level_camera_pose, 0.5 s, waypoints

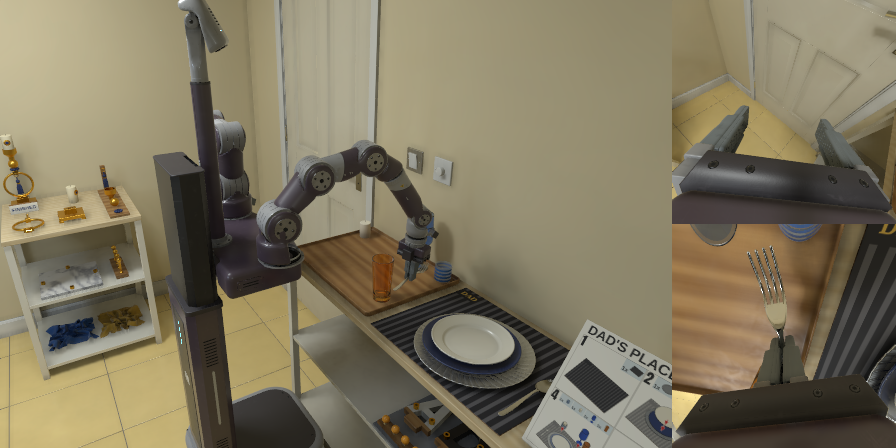R 245 804 1410, -6 100 6, 76 8 -64, 7. L -390 729 1912, 39 51 77, 90 -3 -43, 94. Base. Camera 1674, 0 40 92, 100 0 0
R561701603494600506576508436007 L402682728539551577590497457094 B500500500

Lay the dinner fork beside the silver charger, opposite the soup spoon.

R561701573495600507557508418000
